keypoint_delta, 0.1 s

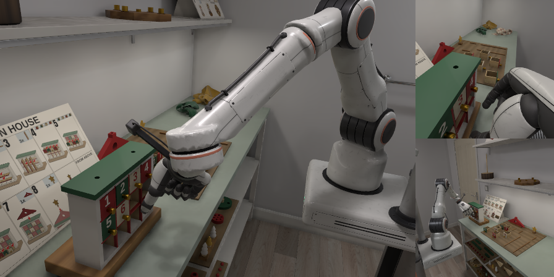R -97 428 649, -45 88 15, 32 0 95, 33, tips 21 29 177, 21 104 178, 9 62 105, -14 57 93, -30 56 85. Base. Camera 1427, 3 38 92, 100 -7 0

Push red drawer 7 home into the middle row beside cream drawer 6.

R513502549502502495504502504t500500500i500500500m500500500r500500500l500500500 B500500500
